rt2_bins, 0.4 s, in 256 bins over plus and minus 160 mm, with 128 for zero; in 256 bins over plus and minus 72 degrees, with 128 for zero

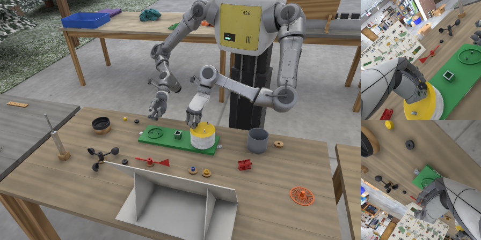R 621 -219 129, 94 30 16, 15 7 -99, 19, tips 16 33 134, 26 68 136, 6 69 135, -11 43 71. L 577 9 121, 0 -1 -100, -100 -2 0, 17, tips 16 -34 134, 25 -66 135, 6 -68 135, -11 -45 62. Base. Camera 1369 546 847, -64 -50 -59, -57 82 -7

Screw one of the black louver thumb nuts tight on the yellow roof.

0 128 128 128 128 128 128 207 128 128 128 128 128 128 128 128 128 128 128 128 127 128 127 128 128 102 250 128 128 128 128 128 128 128 128 128 127 127 126 128 128 128
